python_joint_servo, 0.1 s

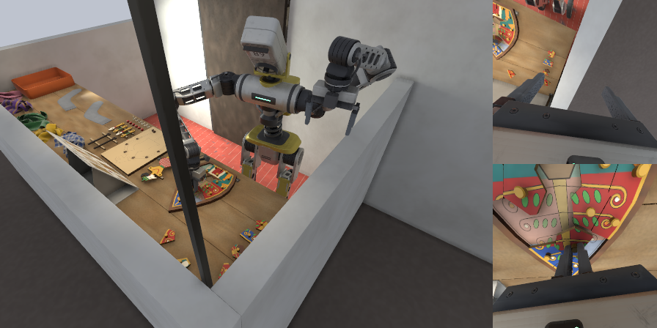R joints 78 46 -107 105 -113 64 -115, 435 -195 54, 15 0 -99, -2 100 0, 11. L joints -13 138 35 80 136 -108 19, 377 339 539, 0 0 -100, 0 100 0, 110. Torso joints 468. Base. Camera 1062 454 960, -65 -37 -66, -49 87 -1
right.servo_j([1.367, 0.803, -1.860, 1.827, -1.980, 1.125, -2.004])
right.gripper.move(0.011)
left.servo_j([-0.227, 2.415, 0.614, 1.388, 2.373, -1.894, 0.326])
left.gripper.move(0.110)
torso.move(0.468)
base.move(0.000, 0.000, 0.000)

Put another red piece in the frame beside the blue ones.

right.servo_j([1.344, 0.794, -1.868, 1.804, -1.999, 1.101, -2.006])
right.gripper.move(0.000)
